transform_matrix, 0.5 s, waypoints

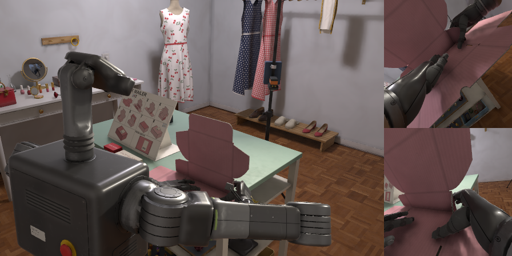R 567 -123 825, 28 80 -52, 94 -14 30, 96, tips 24 -10 124, 20 104 125, 4 104 125, -12 105 122, -27 100 105. L 457 20 781, 28 -16 -94, -84 43 -33, 25, tips 56 -104 75, 27 -143 96, 4 -145 111, -18 -148 92, -40 -123 85. Base. Camera -402 -550 1516, 80 47 -37, 51 -86 0
right matrix: -0.174 0.943 0.284 0.567 0.580 -0.135 0.803 -0.123 0.796 0.304 -0.524 0.825; gripper: 0.096; thumb: 0.024 -0.010 0.124; index: 0.020 0.104 0.125; middle: 0.004 0.104 0.125; ring: -0.012 0.105 0.122; little: -0.027 0.100 0.105
left matrix: -0.456 -0.843 0.285 0.457 -0.890 0.426 -0.162 0.020 0.015 -0.327 -0.945 0.781; gripper: 0.025; thumb: 0.056 -0.104 0.075; index: 0.027 -0.143 0.096; middle: 0.004 -0.145 0.111; ring: -0.018 -0.148 0.092; little: -0.040 -0.123 0.085
base: 0.000 0.000 0.000

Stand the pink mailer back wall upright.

right matrix: -0.187 0.940 0.284 0.564 0.600 -0.120 0.791 -0.123 0.778 0.318 -0.542 0.813; thumb: -0.002 -0.013 0.119; index: 0.021 0.102 0.126; little: -0.028 0.103 0.102
left matrix: -0.355 -0.929 0.103 0.496 -0.891 0.303 -0.339 0.082 0.284 -0.213 -0.935 0.858; gripper: 0.029; index: 0.027 -0.143 0.097; middle: 0.004 -0.153 0.102; ring: -0.018 -0.145 0.097
base: 0.000 -0.001 0.000
